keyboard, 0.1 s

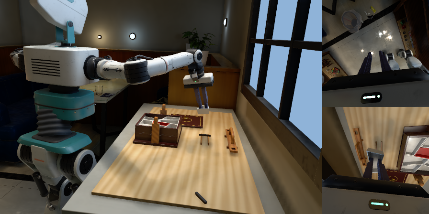R 216 327 1156, 28 94 19, -91 20 38, 16. L -609 336 1704, 0 100 1, 90 0 -43, 28. Base. Camera 519, 1 27 96, 100 -4 0

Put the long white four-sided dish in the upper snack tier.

R> z7 B 0 0 -0.7
